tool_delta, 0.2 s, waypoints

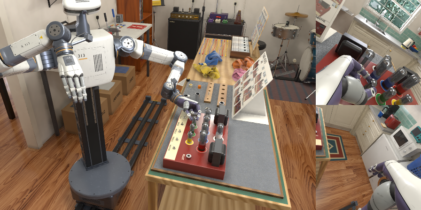R -289 452 845, 0 100 0, 50 0 -86, 96, tips 15 -12 123, 21 106 124, 4 106 125, -13 107 122, -28 104 102. L 186 681 1020, 8 35 -93, -100 -1 -9, 5, tips 16 -32 124, 16 -60 125, 6 -45 64, -10 -43 57, -21 -41 52. Base. Camera 788, 1 51 86, 100 -2 0

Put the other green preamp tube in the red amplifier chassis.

R500501500 L492500504500499500495t504462480i507538478m500500499r500499499l500499499 B500500500
